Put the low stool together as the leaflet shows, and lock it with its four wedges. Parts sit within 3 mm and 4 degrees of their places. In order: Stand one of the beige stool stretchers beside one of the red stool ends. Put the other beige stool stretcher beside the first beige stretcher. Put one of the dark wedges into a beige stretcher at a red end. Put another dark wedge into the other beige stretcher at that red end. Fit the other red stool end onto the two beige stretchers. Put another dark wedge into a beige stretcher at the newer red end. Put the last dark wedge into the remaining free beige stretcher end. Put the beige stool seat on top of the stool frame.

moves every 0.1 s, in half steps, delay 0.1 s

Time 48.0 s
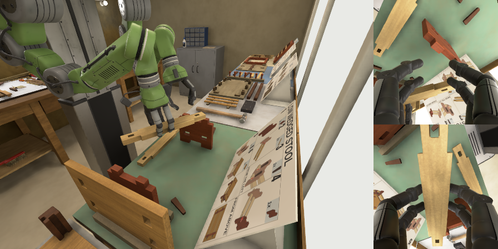C532 R475573365509599505449500586037t519474646i518527646m482527646r482474646e401537384 L493571403525593472594483530044t519530646i518470646m482470646r482530647e439548477

L504516507492466503500
L504518507491466504500
L506520506491466504500
L506520506492466503500
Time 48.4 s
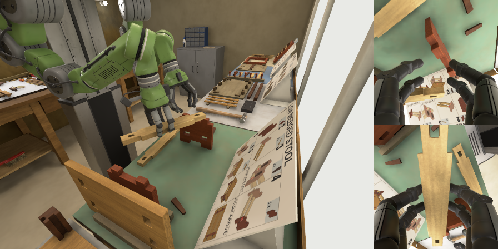C532 R475573365509599505449500586037t519474646i518527646m482527646r482474646e401537384 L495575404530592473583489554044t519530646i518470646m482470646r482530647e439551479

L504518507492466503500
L506518506491466504500
L506520506491466504500
L506520506492466503500
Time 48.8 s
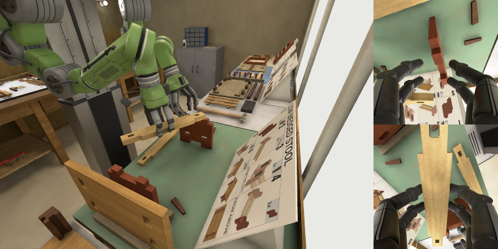C532 R475573365509599505449500586037t519474646i518527646m482527646r482474646e401537384 L497580405534591476564496576044t519530646i518470646m482470646r482530647e438554480

L506516506494470502500
L503514505495478503500
L501510504497484502500
L499504503
